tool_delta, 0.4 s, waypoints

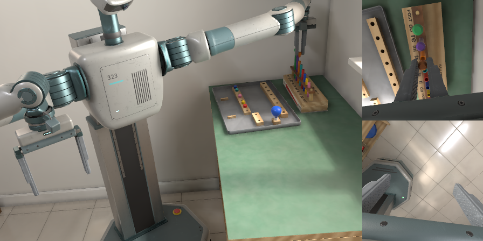R -382 545 751, 0 100 0, -85 0 -53, 128. L 523 613 1717, 0 100 0, 100 0 -1, 18. Base. Camera 833, -6 48 88, 99 12 0

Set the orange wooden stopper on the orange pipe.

R500500500500500500500 L500501515500500500482 B500500500
